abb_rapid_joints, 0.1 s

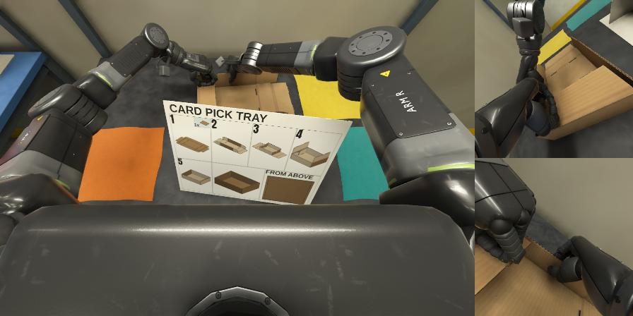R joints 86 6 -119 56 66 -24 64, 646 31 36, 6 22 -97, 96 26 12, 0, tips 15 41 124, 19 54 125, 5 52 125, -12 49 120, -27 50 109. L joints 66 28 -67 56 106 -63 -66, 581 118 63, 3 -14 -99, -17 98 -14, 0, tips 18 -42 104, 20 -53 106, 7 -44 63, -10 -42 57, -22 -42 51. Torso joints 326. Base. Head 0 66. Camera 60 1 573, 39 0 -92, 0 -100 0
T_ROB_R: MoveAbsJ [85.6,6.2,-118.5,55.6,66.1,-24.0,64.0], vmax, fine, tool0;
T_ROB_R: g_MoveTo 0.0;
T_ROB_R: Set_thumb [14.9,40.9,123.9];
T_ROB_R: Set_index [19.5,53.8,124.9];
T_ROB_R: Set_middle [5.1,51.5,124.8];
T_ROB_R: Set_ring [-11.7,48.8,120.3];
T_ROB_R: Set_little [-27.2,49.8,108.5];
T_ROB_L: MoveAbsJ [66.3,27.5,-66.8,56.2,106.1,-63.5,-66.5], vmax, fine, tool0;
T_ROB_L: g_MoveTo 0.0;
T_ROB_L: Set_thumb [17.7,-42.2,103.9];
T_ROB_L: Set_index [19.7,-52.9,106.1];
T_ROB_L: Set_middle [6.7,-44.4,62.9];
T_ROB_L: Set_ring [-10.2,-41.7,56.6];
T_ROB_L: Set_little [-21.9,-41.7,51.1];
Set_torso [325.8];
Set_base [0.0,0.0,0.0];
Set_head [0.0,66.0];

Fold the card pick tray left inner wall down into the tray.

T_ROB_R: MoveAbsJ [85.0,6.0,-118.7,54.9,66.2,-23.8,63.7], vmax, fine, tool0;
T_ROB_R: Set_thumb [10.0,68.4,110.6];
T_ROB_R: Set_index [19.5,33.8,114.8];
T_ROB_R: Set_middle [4.6,44.3,121.8];
T_ROB_R: Set_ring [-11.0,43.9,117.8];
T_ROB_R: Set_little [-27.2,49.6,108.4];
T_ROB_L: MoveAbsJ [68.9,25.6,-70.0,55.0,102.4,-65.2,-62.4], vmax, fine, tool0;
T_ROB_L: Set_thumb [17.5,-37.4,106.8];
T_ROB_L: Set_index [18.5,-55.8,108.0];
T_ROB_L: Set_middle [6.8,-43.9,71.1];
T_ROB_L: Set_ring [-9.7,-40.3,63.8];
T_ROB_L: Set_little [-21.7,-39.2,57.4];
Set_base [0.2,0.0,0.0];
